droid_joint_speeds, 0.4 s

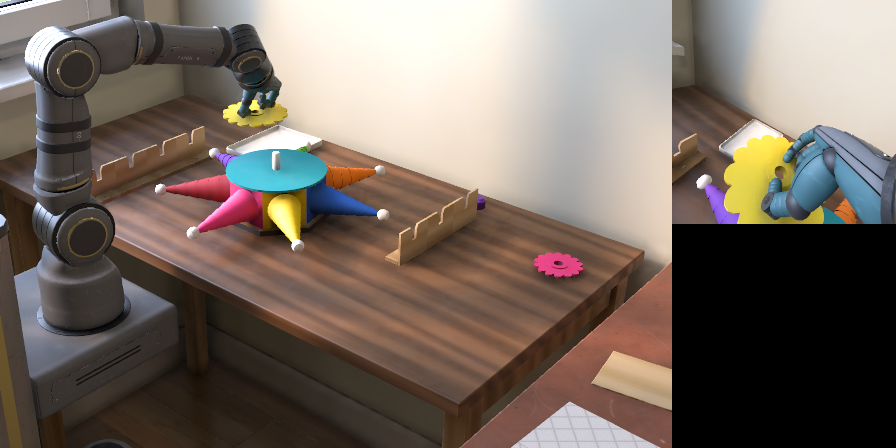R joints 14 -4 2 108 36 46 -22, 486 21 145, 1 39 -92, 100 0 1, 15, tips 15 20 91, 14 57 92, 5 37 55. Torso joints 308. Base. Camera -764 -1234 844, 68 57 -46, 65 -76 1

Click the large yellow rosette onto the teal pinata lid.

[0.23, -0.04, -0.36, 0.12, 0.17, 0.30, -0.60, 1.00, 0.000, 0.000, 0.000, 0.000, 0.000, 0.000, 0.000, 0.000, 0.000, 0.000, 0.000, 0.000, 0.000]
